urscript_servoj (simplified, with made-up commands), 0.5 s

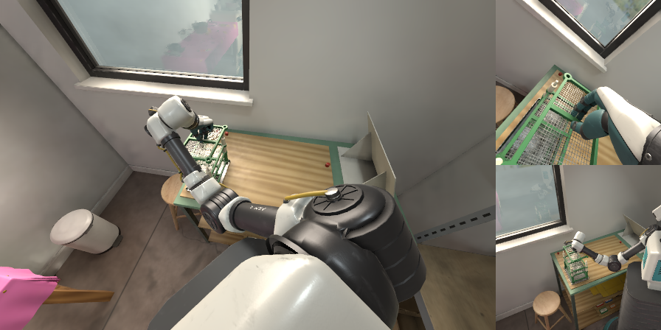R joints 39 -11 83 -41 -98 44, 568 -236 282, -1 -1 -100, 59 -81 0, 6, tips 14 36 125, 24 57 126, 7 57 126, -10 42 57, -22 41 52. Torso joints 458. Base. Head -40 52. Camera 50 -51 754, 48 -40 -78, -64 -77 0
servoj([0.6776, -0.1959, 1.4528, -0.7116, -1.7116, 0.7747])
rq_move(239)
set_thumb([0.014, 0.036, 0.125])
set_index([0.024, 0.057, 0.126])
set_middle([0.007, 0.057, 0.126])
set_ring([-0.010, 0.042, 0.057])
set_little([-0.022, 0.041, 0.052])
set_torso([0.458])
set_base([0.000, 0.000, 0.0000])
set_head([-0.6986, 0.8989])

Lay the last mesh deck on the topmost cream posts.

servoj([0.6595, -0.2125, 1.3862, -0.7092, -1.6346, 0.8192])
rq_move(255)
set_thumb([0.015, 0.045, 0.123])
set_index([0.023, 0.053, 0.124])
set_middle([0.006, 0.052, 0.123])
set_ring([-0.011, 0.042, 0.057])
set_little([-0.021, 0.040, 0.053])
set_base([0.000, 0.000, 0.0001])
